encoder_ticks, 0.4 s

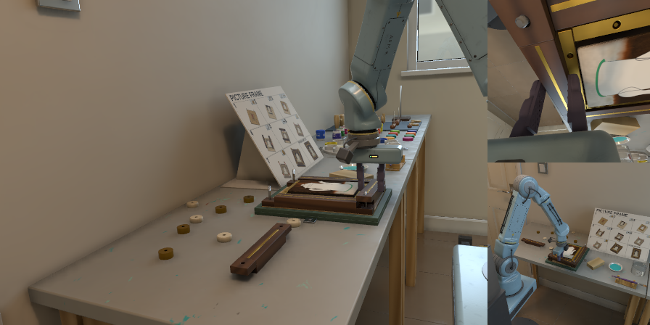R joints 18 21 -17 133 3 32 38, 358 -194 55, -1 -1 -100, 100 -1 -1, 29. Torso joints 397. Base. Camera 203 691 304, 44 -87 -20, -90 -43 -7
2254,2283,1851,3563,2088,2411,2480,29,397,0,0,2048

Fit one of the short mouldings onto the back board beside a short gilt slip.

2254,2285,1852,3569,2095,2394,2483,44,397,0,0,2048
